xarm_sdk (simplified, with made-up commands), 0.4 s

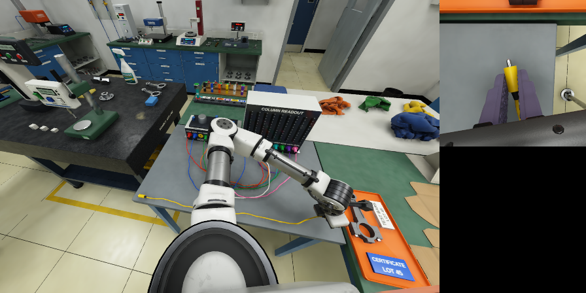R 393 -428 81, -1 -42 -91, -100 3 0, 13. Base. Camera 248 -6 669, 67 -5 -74, -8 -100 0
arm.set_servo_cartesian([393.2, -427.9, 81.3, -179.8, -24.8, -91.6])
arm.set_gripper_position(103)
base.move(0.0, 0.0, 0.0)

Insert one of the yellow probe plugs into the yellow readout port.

arm.set_servo_cartesian([480.3, -398.9, 95.4, -180.0, -24.8, -73.4])
arm.set_gripper_position(3)
base.move(0.2, -0.1, 0.0)
